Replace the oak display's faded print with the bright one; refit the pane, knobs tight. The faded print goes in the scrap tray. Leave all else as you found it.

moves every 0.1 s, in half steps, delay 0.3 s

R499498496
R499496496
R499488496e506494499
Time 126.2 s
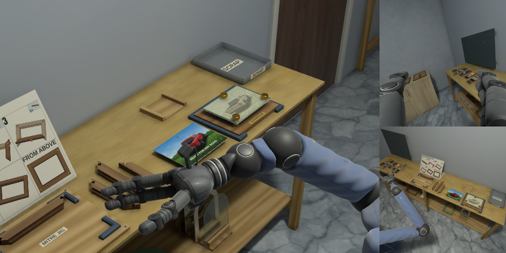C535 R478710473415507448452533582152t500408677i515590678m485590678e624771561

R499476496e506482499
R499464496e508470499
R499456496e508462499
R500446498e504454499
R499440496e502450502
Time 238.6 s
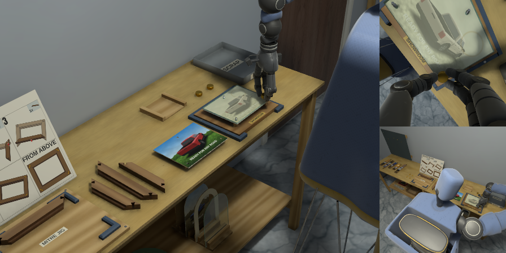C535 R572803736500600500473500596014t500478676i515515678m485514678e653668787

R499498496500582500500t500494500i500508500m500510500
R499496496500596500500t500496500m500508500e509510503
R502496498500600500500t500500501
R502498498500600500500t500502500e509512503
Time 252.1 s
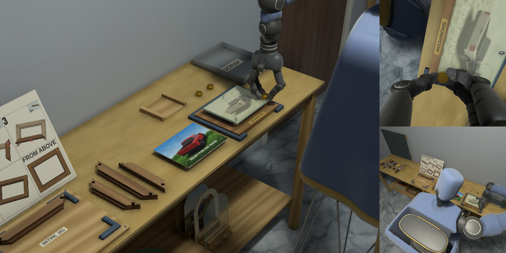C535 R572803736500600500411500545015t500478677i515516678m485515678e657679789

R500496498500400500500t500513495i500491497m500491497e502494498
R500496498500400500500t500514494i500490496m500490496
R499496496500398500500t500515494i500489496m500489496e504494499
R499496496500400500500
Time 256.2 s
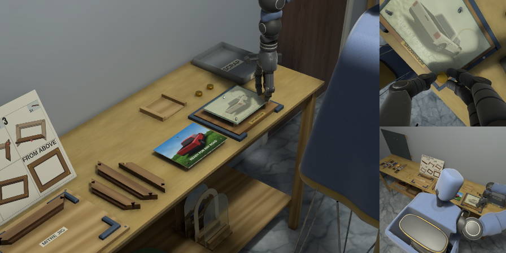C535 R572802736500600499484501599020t500475677i515517678m485518678e654668787

R502498498500600500500e509510503
R500498498500600500500
R500496498500600500500e506510501
R500498498500602500500
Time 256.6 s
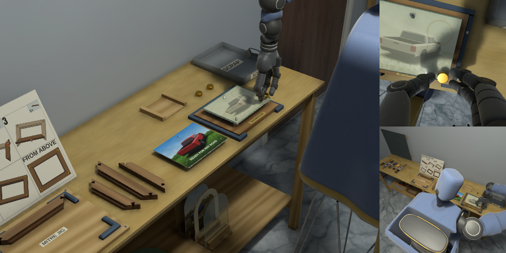C535 R572802736500600500558500581030t500473677i515525678m485525678e655670787

R499498496502600500500e509508505
R501498496502600500500
R499496496500600500500e509510503
R500496498500600502500
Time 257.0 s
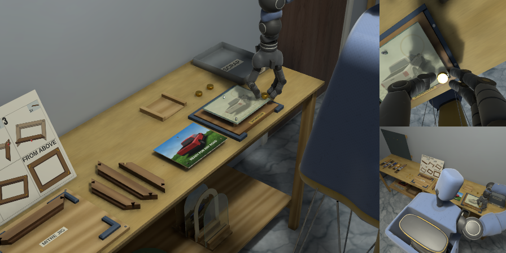C535 R572802736500600499595500531030t500473677i515526678m485526678e656672788

R500498498500600500500e511510504
R501498496500600500500
R499496496500600500500e504508501
R502498498500600500500
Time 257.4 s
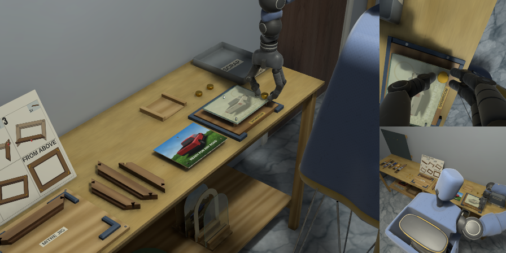C535 R572802736499600500587500451030t500473677i515526678m485526678e656673788

R500498498500600500500e504508501
R502498498500600500500
R500496498500600500500
R502498498500600500500e506510501
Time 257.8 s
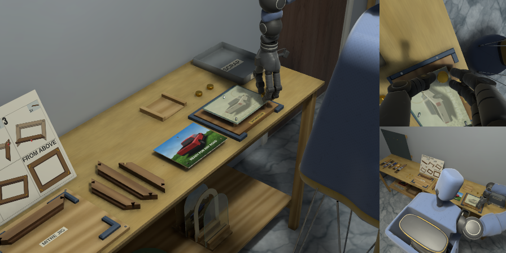C535 R572802736499600500533500406030t500473677i515526678m485526678e657675788

R500498498500600500500
R499496496500600500500e502504500
R499496496500600500500
R500496498500600500500
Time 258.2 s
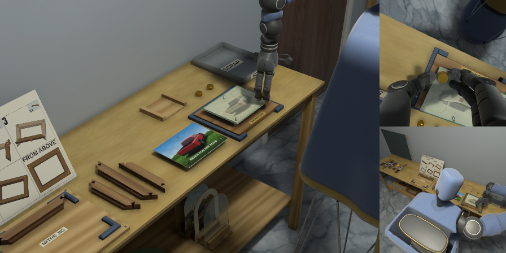C535 R572803736500600500461500408030t500473677i515526678m485526678e657676789

R502498498500600500500e509514503
R502498498500600500500
R499498496500600500500e504508501
R499498496500600500500
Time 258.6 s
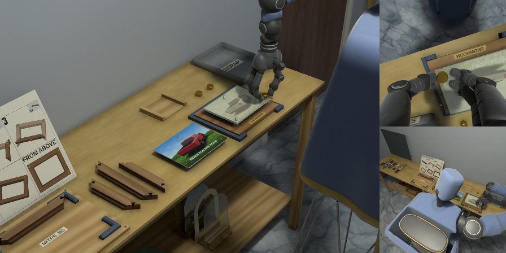C535 R572802736500600500410500457030t500473677i515526678m485526678e657678789

R499496496500588500500e506506501
R502498498500552500500
hold
hold
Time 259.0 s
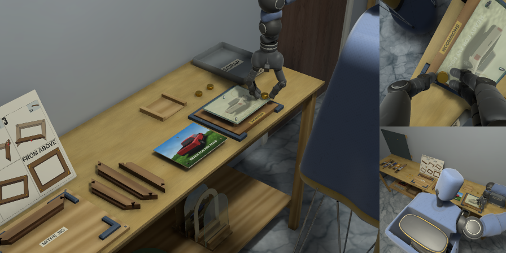C535 R572802736500600500404500528030t500473677i515526678m485526678e657679789

hold
Rt500506500i500495500m500495500
R500496498502498500500
Rt500506500i500495500m500495500
R499496496500498500500t500501499i500495500m500495500
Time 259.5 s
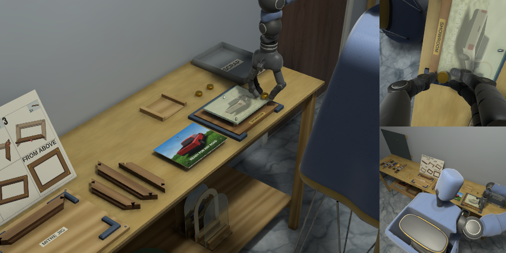C535 R572803736500600500413500549030t500473677i515526678m485526678e657679789

R500498498500498500500t500500499i500495500m500495500
R500498498500496500500i500495500m500495500
Ri500495500m500495500
R500496498500498500500i500495500m500495500
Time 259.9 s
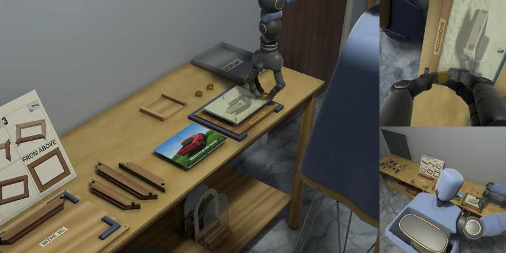C535 R572802736500600500412500548021t500477677i515521678m485521678e657679789

R502496498500498500500t500503499i500498499m500498499
Rt500509497i500495497m500495497
R501498496500498500500t500515495i500491496m500491496
R499498496500490500500t500515495i500489496m500490496
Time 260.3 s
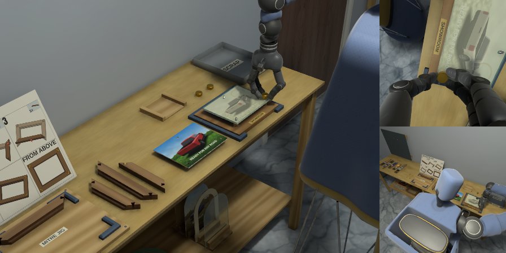C535 R572802736500600500411500546017t500476677i515516678m485516679e657679789

R499496496500458500500t500514495i500489496m500490496
R500496498500422500500e504496499
R500496498500404500500i500489496
R499496496502400500500e504494501
